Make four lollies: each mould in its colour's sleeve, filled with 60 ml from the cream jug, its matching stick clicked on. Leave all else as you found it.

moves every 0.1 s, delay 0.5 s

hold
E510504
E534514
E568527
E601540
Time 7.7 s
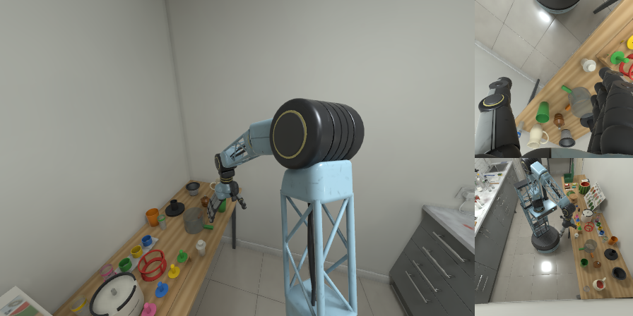C524 R487643409499600500407500464152t500408676i530590678m500590678r470590678e533519319 E479524

E622548
E625550
E609544
E577531
hold
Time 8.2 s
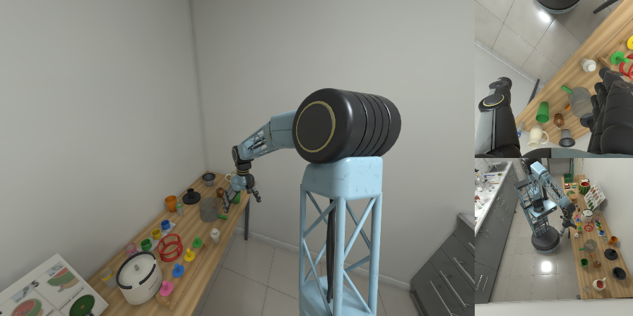C528 R515642410499600500402500479152t500408676i530590678m500590678r470590678e547517313 E488528

hold
hold
hold
hold
hold
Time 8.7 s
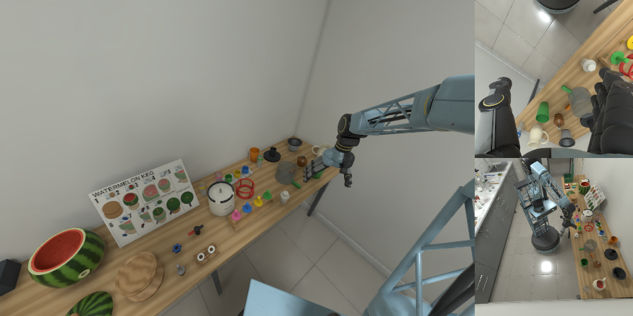C540 R609637377500600501406500533152t500408676i530590678m500590678r470590678e585512278 E520540

hold
R500498500
R500492500e500492500
R500483500e500483500
R500475500e500477499
R500473500e499477498
R500474500e498478499
R500477500e499478500
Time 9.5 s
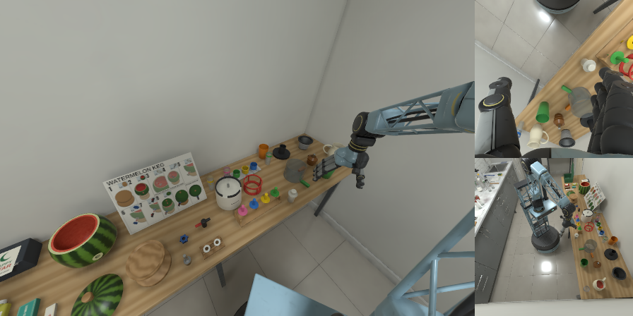C541 R614636373500600501407500537152t500408676i530590678m500590678r470590678e587512275 E522541

R500479500e500478500
R500479500e501478500
R500479500e501478500
R500480500e500478501
R500484500e501479502
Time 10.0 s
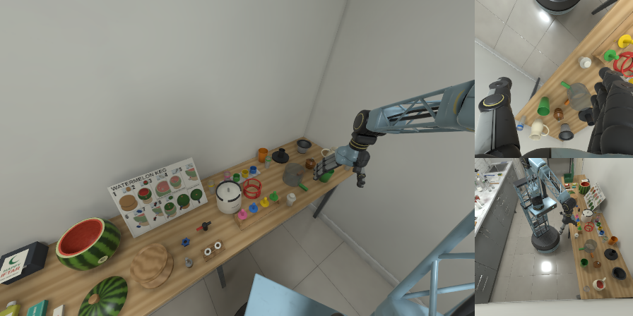C541 R614635373500600501407500537152t500408676i530590678m500590678r470590678e586513274 E522541

R500491500e502486502
hold
hold
hold
hold
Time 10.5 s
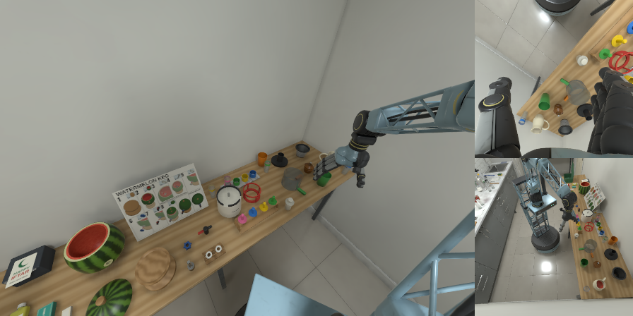C541 R614635373500600501407500537152t500408676i530590678m500590678r470590678e586513274 E522541

R500495490500497500500
R500492479501494500500t500504500i500496500m500496500r500496500
R500494467501489500500t500507500i500493500m500493500r500493500
R500500461501484499500t500510500i500490500m500490500r500490500
R500506461502482499500t500510499i500490499m500490499r500490499
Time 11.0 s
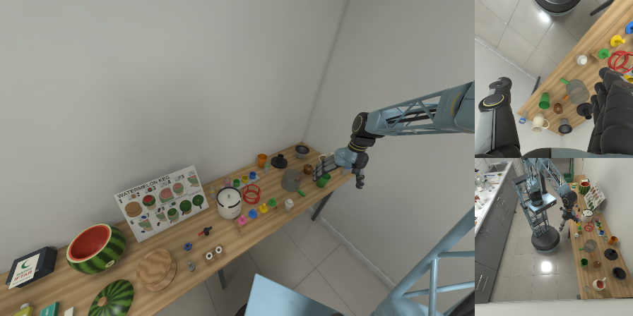C541 R614637373500600501407500537152t500408676i530590678m500590678r470590678e587512275 E522541

R499508461502482500500t500509499i500490499m500490499r500490499
R499513462501482500500t500507500i500490500m500490500r500490500
R500519466501482500500t500506500i500490500m500490500r500490500
R500526471501482500500t500507500i500490500m500490500r500490500
R500530477502482500500t500507500i500489500m500489500r500489500
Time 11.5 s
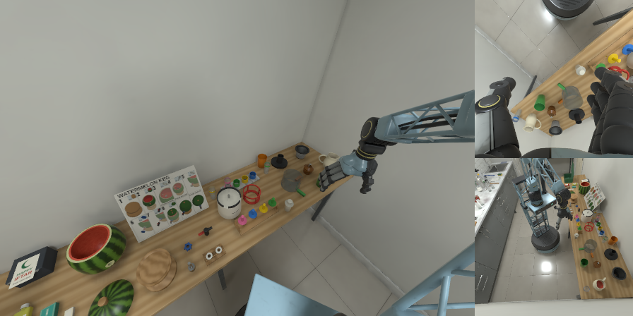C541 R614636359501600502402500519140t500417677i530580679m500580679r470580679e581509265 E522541

R500531486501487501500t500508499i500489500m500489500r500489500
R500527493500492501500t500508499i500489500m500489500r500489500
R500516497500497500500t500509500i500489500m500489500r500489500
R500505499t500509500i500489500m500489500r500489500
Rt500510500i500489500m500489500r500489500
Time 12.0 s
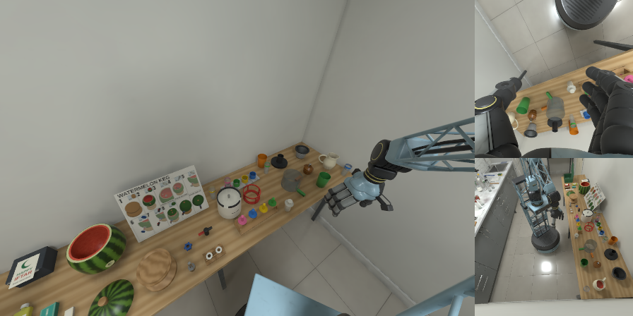C541 R614645342500600506401500487113t500428676i530564678m500564678r470564678e575506256 E522541

Rt500511500i500495500m500495500r500495500
Rt500510500i500495500m500495500r500495500
R500500500t500510500
Rt500505500i500499500m500499500r500499500
Rt500507499i500495499m500495499r500495499 B500500499
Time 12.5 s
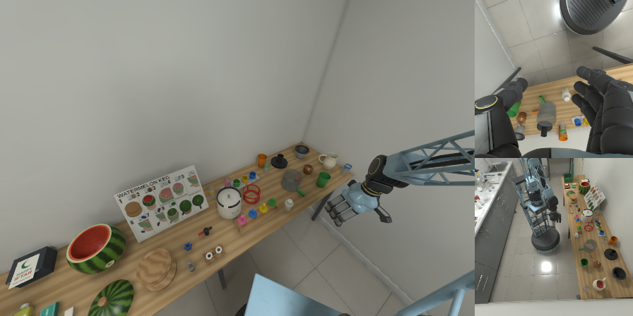C541 R614654339499600507403500477084t500440676i530547678m500547678r470547678e579507258 E522541

Rt500501500i500499500m500499500r500499500 B502500495
Rt500504500 B506500488
Rt500507499i500498500m500498500r500498500 B510500480
Rt500501500i500501500m500501500r500501500 B514500471
R501500500t500501500 B517499463
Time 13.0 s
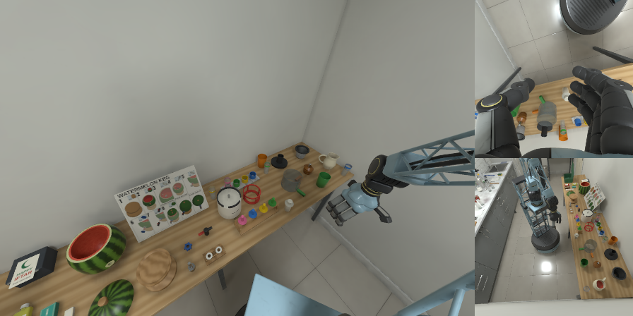C541 R614654339499600507403500477066t500452676i530541678m500541678r470541678e579507258 E522541

B521499456
B524499451
R501500500 B527499445
B530498437
R501500499 B532498432
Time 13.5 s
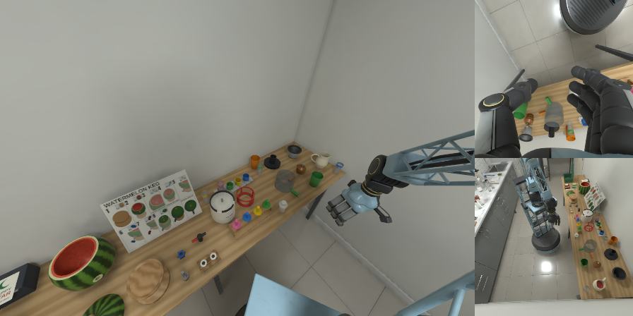C541 R614654339499600507403500477059t500457675i530540678m500540678r470540678e578507258 E522541

B534498428
B536497425
B538497421
B539497420
B540497419
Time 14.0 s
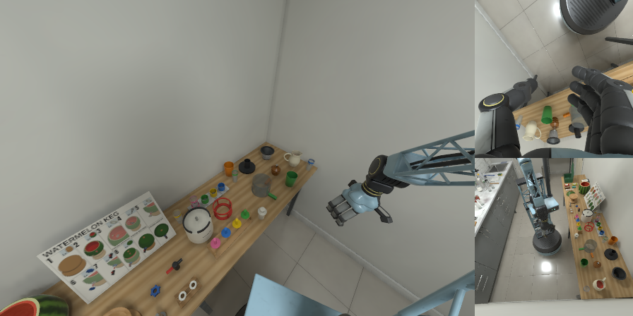C541 R615654339499600507403500477060t500457675i530540678m500540678r470540678e577507257 E522541

B540497417
R501500500 B540497417
B540497417
B539497419
B538497421
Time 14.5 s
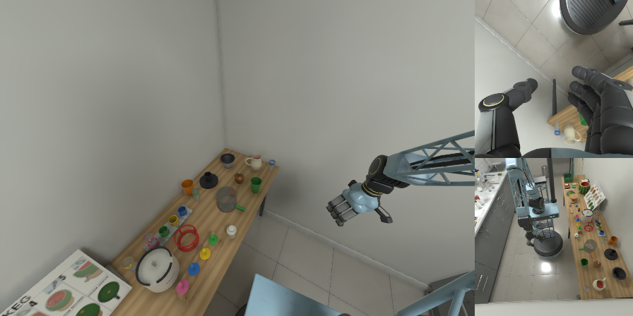C541 R615654339499600507403500477060t500457675i530540678m500540678r470540678e577507257 E522541

B536497425
B534497429
B532497434
B530498439
B527498446
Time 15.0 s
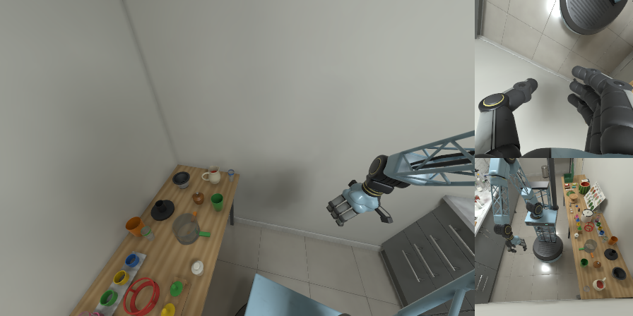C541 R615654339498600507403500477060t500457675i530540678m500540678r470540678e577507257 E522541

R499500500 B524498452
B520498457
B517499465
B513499472
B510499480
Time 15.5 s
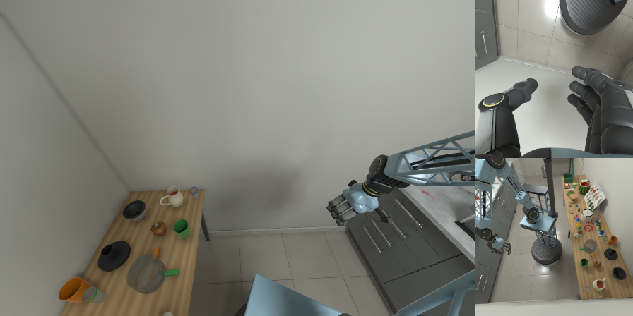C541 R615654339498600507403500477060t500457675i530540678m500540678r470540678e577507257 E522541

R499500500 B505499486
B502499494
B501499501
B502499507
R500500501 B504499514
